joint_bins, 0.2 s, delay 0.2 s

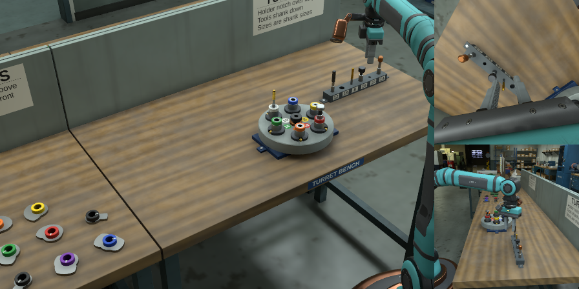R joints 22 7 87 0 86 -82, 687 -249 145, 0 1 -100, -87 50 0, 31. Base. Camera -675 1038 1102, 72 -37 -59, -47 -88 -3

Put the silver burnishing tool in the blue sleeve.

134 137 117 128 129 122 72 128 128 128
